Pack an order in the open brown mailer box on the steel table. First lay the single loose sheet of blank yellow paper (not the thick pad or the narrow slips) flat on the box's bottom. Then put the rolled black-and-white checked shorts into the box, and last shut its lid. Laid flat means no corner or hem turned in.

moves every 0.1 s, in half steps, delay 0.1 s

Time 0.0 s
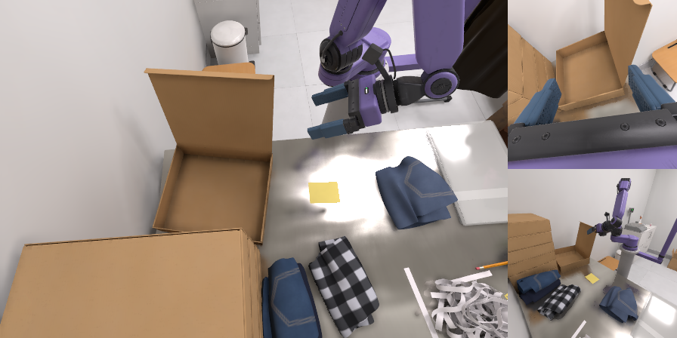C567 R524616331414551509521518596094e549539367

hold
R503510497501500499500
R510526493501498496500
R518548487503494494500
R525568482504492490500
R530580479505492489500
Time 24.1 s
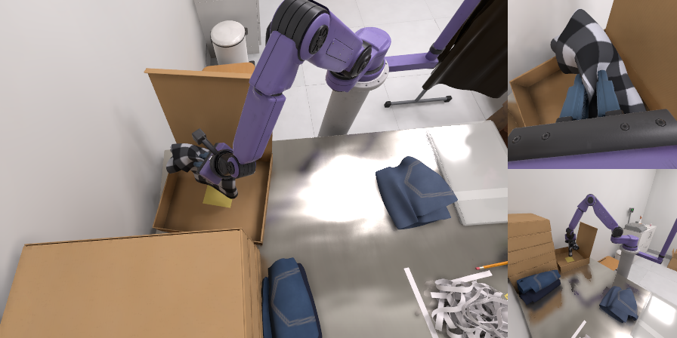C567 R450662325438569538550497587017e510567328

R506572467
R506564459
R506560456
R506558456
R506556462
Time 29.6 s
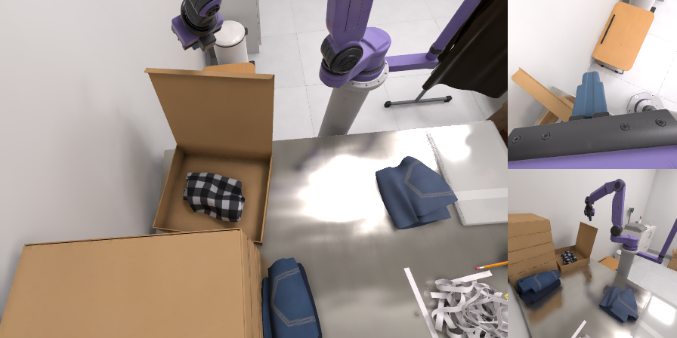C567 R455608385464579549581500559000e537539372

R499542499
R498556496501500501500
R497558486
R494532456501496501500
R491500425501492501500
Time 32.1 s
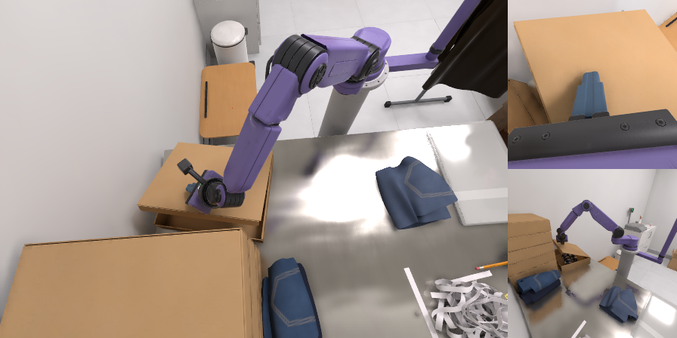C567 R445664304437572530542500591000e512573321

R504578487500486503500
R504570490500488503500
R504556493501490501500
R504542496500492500500
R503530497500494500500
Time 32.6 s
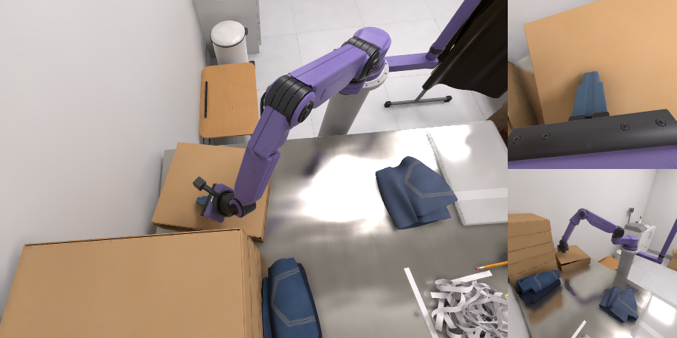C567 R446681301433571523532500595000e509585316

R501520499500496500500
hold
hold
R508490497500500500516
R520468494500500500540
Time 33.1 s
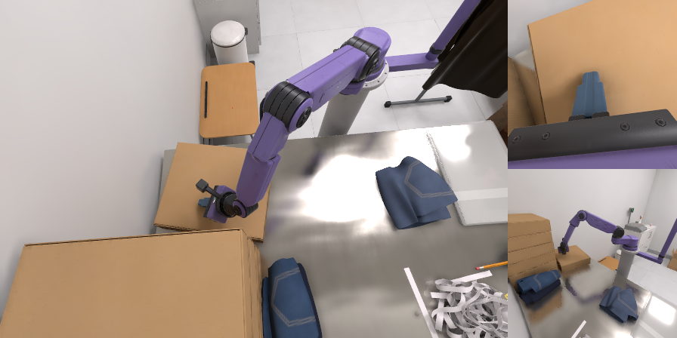C567 R447682301433570522531500595000e509585315

R528440491500500500540
R535422489500500500540
R539416487500500500540
R538420489500500500540
R531436491501500499529
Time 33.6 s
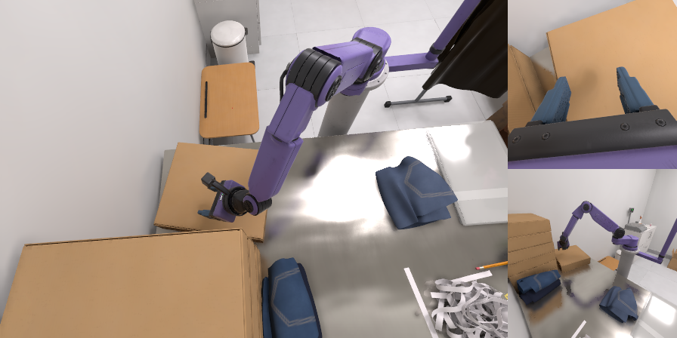C567 R456662298432570522530500595080e520569318

R520456494
R510480498
hold
R499500499
hold
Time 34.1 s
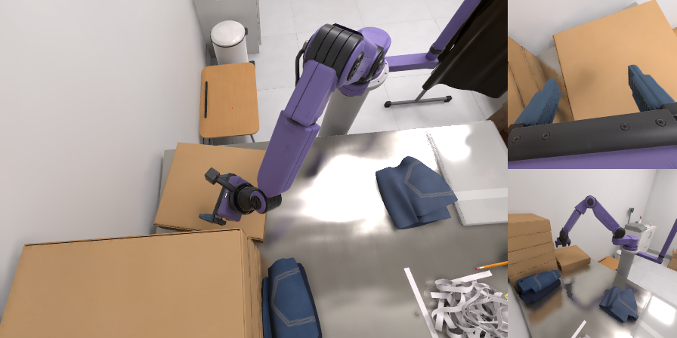C567 R459656297433571522530499595094e523565320

hold
hold
hold
hold
hold
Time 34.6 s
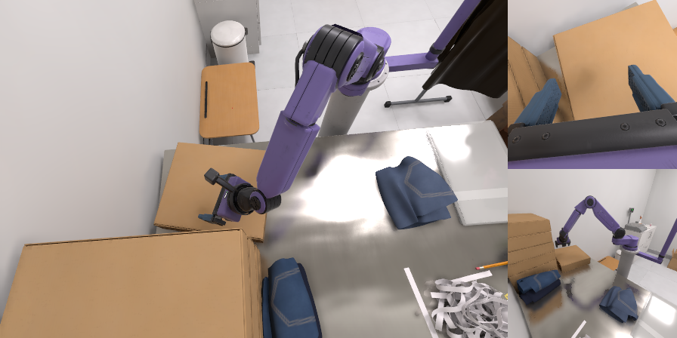C567 R459656297433571522530499595094e523565320

hold
hold
hold
hold
hold
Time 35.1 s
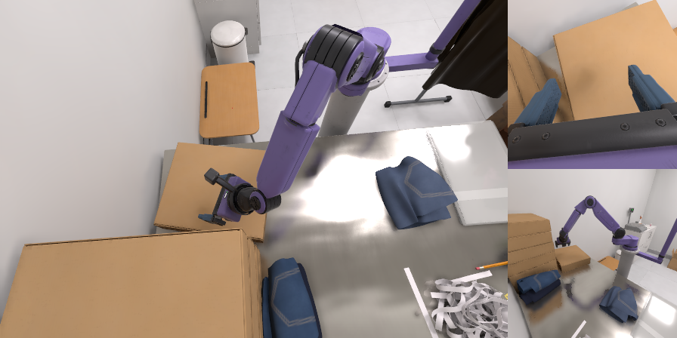C567 R459656297433571522530499595094e523565320

done
